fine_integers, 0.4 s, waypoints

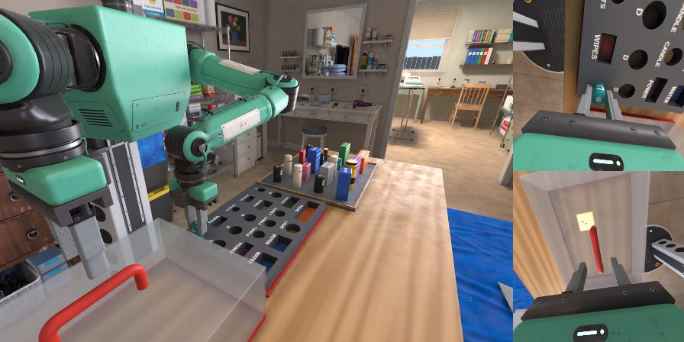R 364 -461 409, 0 1 -100, -97 25 0, 46. L 332 -182 252, 0 0 -100, 97 -25 0, 25. Camera 627 -613 608, -29 88 -39, 95 31 -1
36439,-46102,40869,-19236,24764,42,4602,33151,-18248,25178,-24866,-19194,85,2498

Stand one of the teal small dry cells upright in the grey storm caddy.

36441,-46090,40878,-19240,24766,33,4602,33144,-18272,24147,-24869,-19191,81,2138
